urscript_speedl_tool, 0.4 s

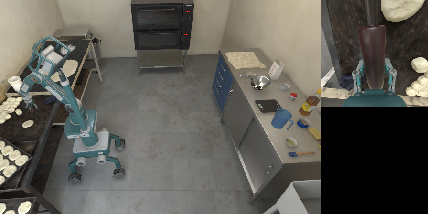R -1270 1372 1377, 0 100 0, -95 0 -32, 41. Base. Camera 1457, 0 70 71, 100 0 0

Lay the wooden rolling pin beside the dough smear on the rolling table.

speedl(in_tool([-0.061, 0.010, 0.112, 0.01, 0.00, -0.39]), a=5)
rq_move(140)
set_base([0.000, 0.000, 0.000])
